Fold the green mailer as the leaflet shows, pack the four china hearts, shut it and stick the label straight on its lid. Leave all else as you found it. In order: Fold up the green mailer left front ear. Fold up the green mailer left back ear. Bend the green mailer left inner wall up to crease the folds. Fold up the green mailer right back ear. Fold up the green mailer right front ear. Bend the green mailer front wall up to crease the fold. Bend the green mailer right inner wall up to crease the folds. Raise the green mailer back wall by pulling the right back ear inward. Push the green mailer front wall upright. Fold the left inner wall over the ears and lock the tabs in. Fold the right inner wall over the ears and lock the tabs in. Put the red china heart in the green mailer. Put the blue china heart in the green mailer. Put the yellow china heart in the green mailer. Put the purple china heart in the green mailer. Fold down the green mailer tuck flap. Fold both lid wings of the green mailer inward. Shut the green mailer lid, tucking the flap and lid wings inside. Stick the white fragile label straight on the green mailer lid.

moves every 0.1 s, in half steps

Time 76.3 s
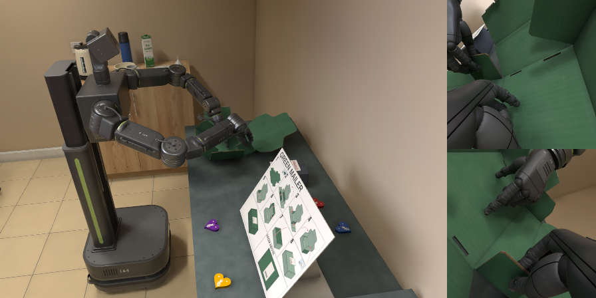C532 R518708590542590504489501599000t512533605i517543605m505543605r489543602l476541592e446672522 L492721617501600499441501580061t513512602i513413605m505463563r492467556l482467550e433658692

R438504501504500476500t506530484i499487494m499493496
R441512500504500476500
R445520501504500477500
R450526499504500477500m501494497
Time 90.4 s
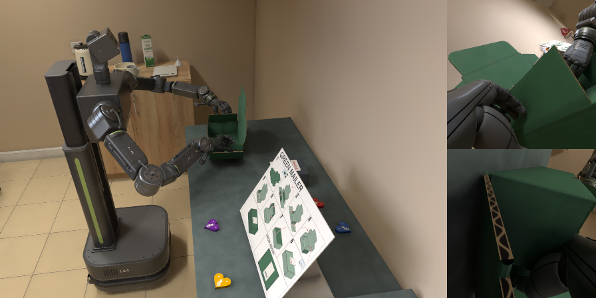C532 R503712591589545510489500599000t512535604i514545605m504544606r489543603l476541592e425689503 L494702649539575446457567561048t513492605i516432605m503430605r490429602l476427591e401680717

L500526456i502497500
L500520471500500500500i502496500
hold
hold
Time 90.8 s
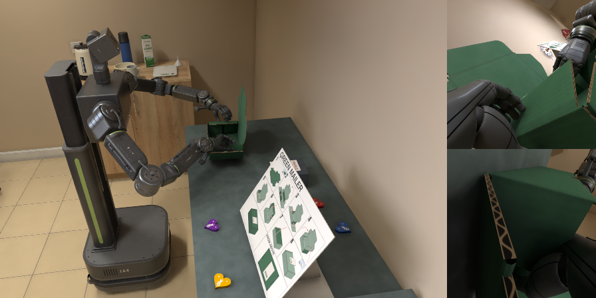C532 R503712590589545510489500599000t512535604i514545605m504544606r489543603l476541592e425689503 L494705644539574445457567560050t513492605i518428605m503430605r490429602l476427591e403683715

hold
hold
L506498492512504508500t500498500i500502500m500502500r500502500l500504500
L511494490522508514500t500495500i500505500m500505500r500505500l500506500e542444499
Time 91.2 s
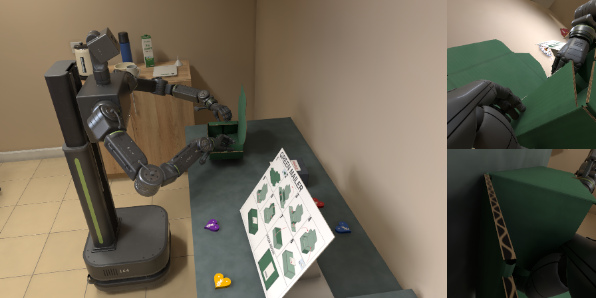C532 R503712590589544510489500599000t512535604i514545605m504544606r489543603l476541592e425689503 L494705644537576447456565562049t513491605i518429605m503430605r490430602l477430591e403682715

L513496491528512517500i500506500e550436496
L510502493526514516500t500499500i500502500m500501500r500504500l500503500
R498508499501500492500 L504508495522514514500t500492499i499503500r500503500l500502500
L502510496521516512500
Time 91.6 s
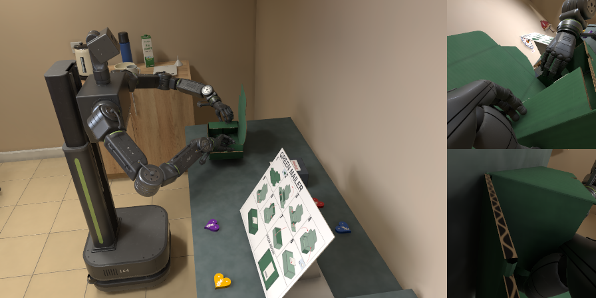C532 R503712590589544510489500599000t512535604i514545605m504544606r489543603l476541592e425689503 L496705643526586455456552574042t513488604i518433605m503433605r490435602l477434591e410673714

L500512496519516511500t500492499i500504500m500502500r500503500l500503500
L498512495519516511500i500503500
L498514495519514511500r500501500
L498516495520516509500t500494500i500503500m500503500l500503500
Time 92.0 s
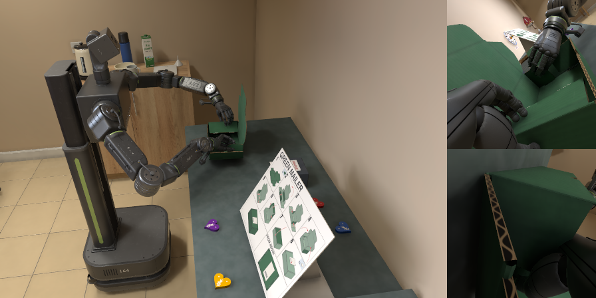C532 R503712590589544510489500599000t512535604i514545605m504544606r489543603l476541592e425689503 L495707643518591463461541582035t512483604i517437605m503434605r490436602l477436591e414670712

L501516494520516509500m500503500
L498518495520516509500
L498518495522516510500r500501500
L498520495522516510500t501495499i500502499m500504500l500502500
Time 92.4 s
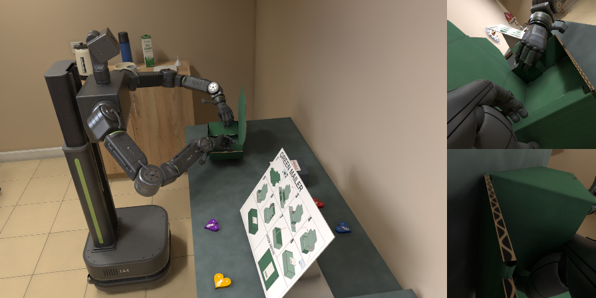C532 R503712590589545510489500599000t512535604i514545605m504544606r489543603l476541592e425689503 L495709643511596473467529590032t512482604i518438605m503435605r490435602l477439591e418668709

L499522497525520509500t502497500i500501500
L498526499525524507500t502499500m500503500r500501500
L498526499529528500500t501500500i500499500
L497526501528528491500i500499500m500501500
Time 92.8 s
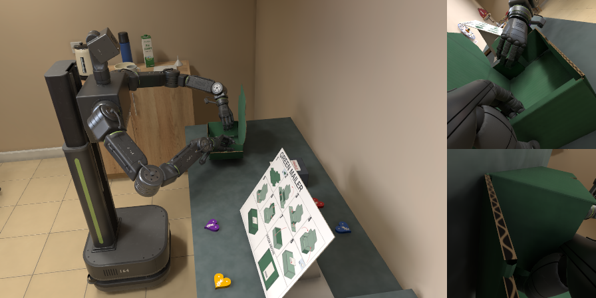C532 R503712590589545510489500599000t512535604i514545605m504544606r489543603l476541592e425689503 L495713643506599486479515597031t513481604i518438605m503437605r490436602l477440591e423666704

L497522503523528478500t500501500e504490495
L493518506518524469500
L493514506513518462500t500505501i500497501m500498501r500499500l500493500
L493512506508512458500
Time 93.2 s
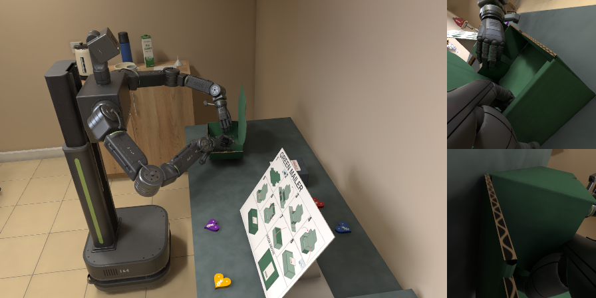C532 R503712590589545510489500599000t512535604i514545605m504544606r489543603l476541592e425689503 L495715644522597494493507600036t513484604i518435606m503435605r490435602l477437591e423665705

L493508506506506457500
L494506504507502459500t500501500
L495502502504500471500m501500500
L496500500503500484500i500502499
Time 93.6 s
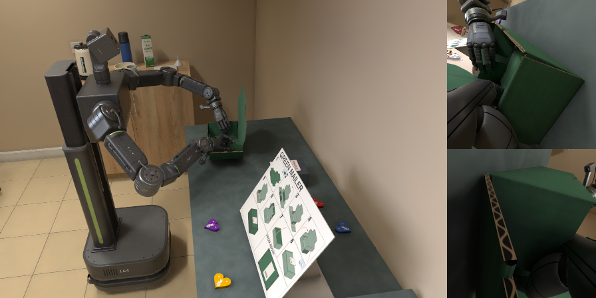C532 R503712590589544510489500599000t512535604i514545605m504544606r489543603l476541592e425689503 L495716645540592497496505600039t513486605i518433606m503434606r490435602l477433591e418666710

L497500501i500503499
Lm500501499
L500500500
Li500504500
L499500497506498501500t500495500i500501500m500505500r500505500l500507500
L500500496516492498500i500499500
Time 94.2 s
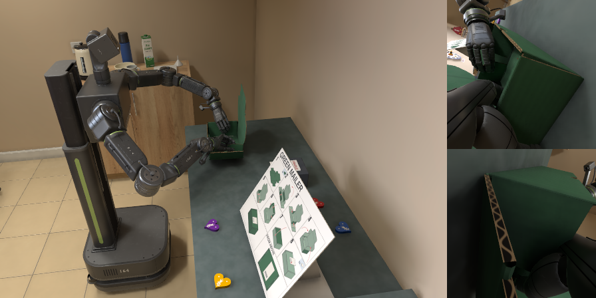C532 R503712590589544510489500599000t512535604i514545605m504544606r489543603l476541592e425689503 L495716645542590497496505600039t513486605i518434605m504435605r490435602l477433591e417666711

L501502494525488498500t500495500i500499500m500499500r500505500l500506500
L501502492529486498500t500495500r500505500l500505500
L502502495522488499500t500496500r500501500l500505500e523470484
L501500498t500495500l500505500
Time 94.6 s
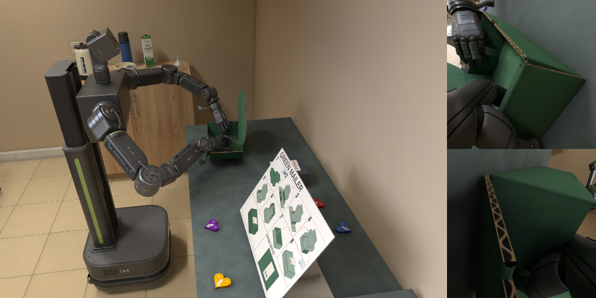C532 R503712590589544510489500599000t512535604i514545605m504544606r489543603l476541592e425689503 L495716644543589513490490599033t513479605i518433605m504434605r490441602l477443591e421661709

L499500502497500501500t500499500r500498500l500499501
L497498503487508501500t501487496i500508499m500504499r500500499l500493500
L497498503476512500500t503475490i499515497m500508498r500503499
L496496505468516499500t504468484i499520496m500510498r500505499
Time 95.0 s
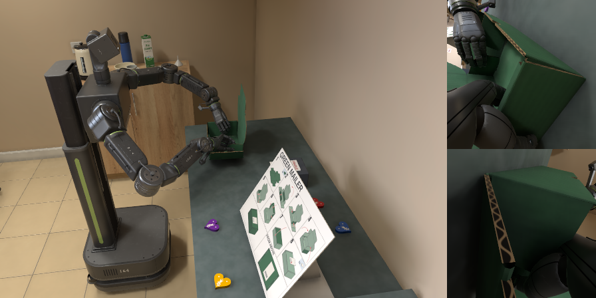C532 R503712591589544510489500599000t512535604i514545605m504544606r489543603l476541592e425689503 L495716644543590508492495600023t513473603i518436605m504437604r490440602l477439592e420661710

L496496505462518496500t504471485
L498496504462518496500t504471485i500517496m500508498r500504499l500502500
L497498501464516497500t504472486m500509498
L498500499470514498500t504474487r501505499
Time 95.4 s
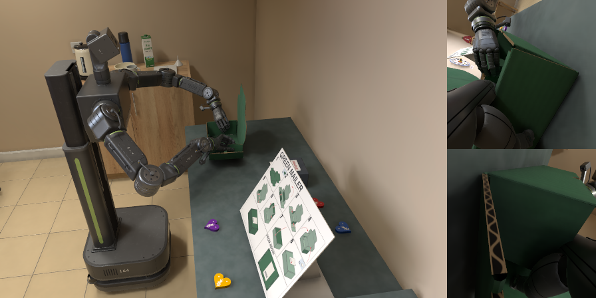C532 R503712591589544510489500599000t512535604i514545605m504544606r489543603l476541592e424690503 L494716645544589486501515599014t513468602i517441605m504441604r489442601l477439591e415669712

Ri502483492r501496498 L499500497477510498500t503476488
Lm500505498r500504499
L498498495492504499500i500511497m500504498
R501508498
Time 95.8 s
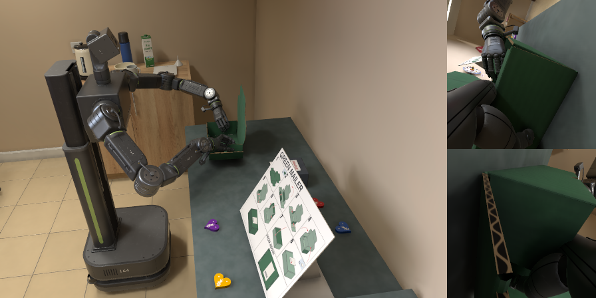C532 R503712591589544510489500599000t513535604i517546606m504544606r489543603l476541592e424690503 L495717645543587477505524597011t513467602i518444604m503444604r489444601l477440591e414672711

Lr500502500
Li499510497
hold
Lr501500500
hold
L498496495498502499500
L498498495500502500500r500502499
L498498495496502498500
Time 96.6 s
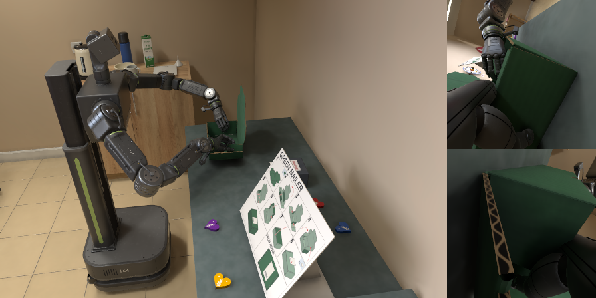C532 R503712591590543510489500599000t513535604i517546606m504544606r489543603l476541592e424690503 L494717645544587477505523597011t513467602i517444604m503444604r490444602l477440591e414672711

L498498495492504499500
hold
L497496497492506499500
hold
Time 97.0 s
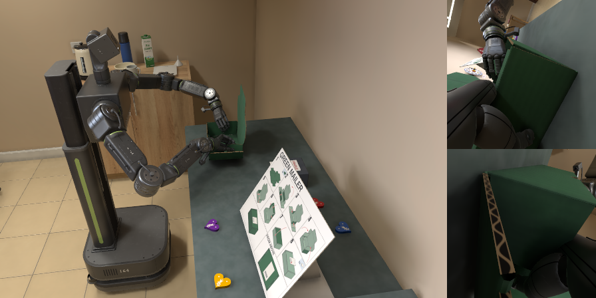C532 R503712591590544510489500599000t513535604i517546606m504544606r489543603l476541592e424690503 L494717645544586475506525597011t513468602i517444604m503444604r490444601l477440591e414673711

L497496497494504499500
hold
Lr500503499
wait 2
L499496493509496500500t501487495i500505498m500502499r500501500
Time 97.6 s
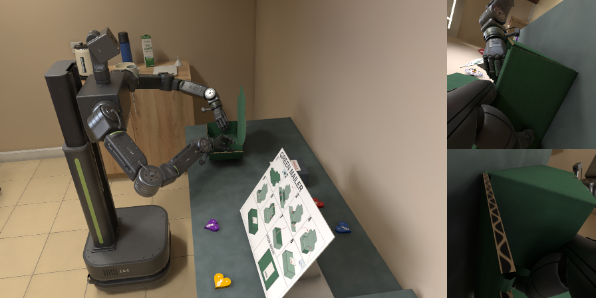C532 R503712591590544510489500599000t513535604i517546606m504544606r489543603l476541592e424690503 L494717645543586474506525597011t513468602i517444604m503444604r490444601l477440591e414673711

L498494490522490501500t501500500i500499500m500501500r500499500
L499494488528488502500t500501500m500499500l500499500
L500496489526488501500t500501500i500498500m500498500r500498500l500498500e519456497
L501500492523490502500t500500499i500498500m500497500r500497500l500497500
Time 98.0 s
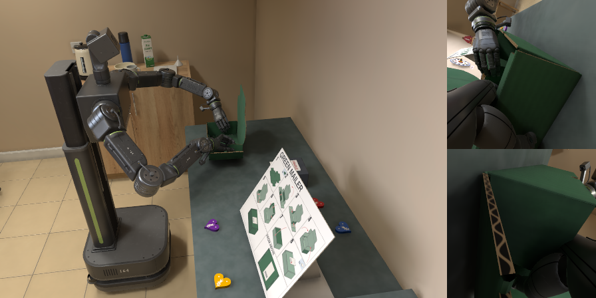C532 R503712590590543510489500599000t513535604i517546606m504544606r489543603l476541592e424690503 L494716644544589490500511599017t514472603i517442604m503442604r490443601l477438591e416668711

L501500494520490500500t500501499i500497500m500496500r500497500l500496500
L500500496515492500500t499500499i500499500m500499500r500499500l500499500
Li500501500m500501500
Li500503500m500502500
